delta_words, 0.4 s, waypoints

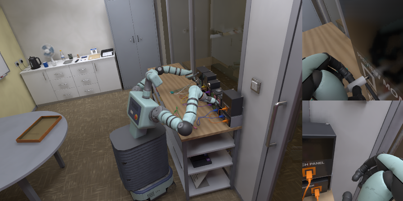R 353 771 1195, 30 85 43, 83 0 -56, 13, tips 14 21 90, 14 57 91, 5 37 62. L 355 883 1847, 49 87 6, 12 0 -99, 1, tips 17 -29 90, 16 -46 91, 6 -38 53. Base. Camera 1013, -7 49 87, 99 13 0

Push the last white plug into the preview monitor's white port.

R right 0 close 1t500500500i500500500m500500499 L right 4 up 1 tipright 2 close 1t502479487i505520484m500500500 B500500500
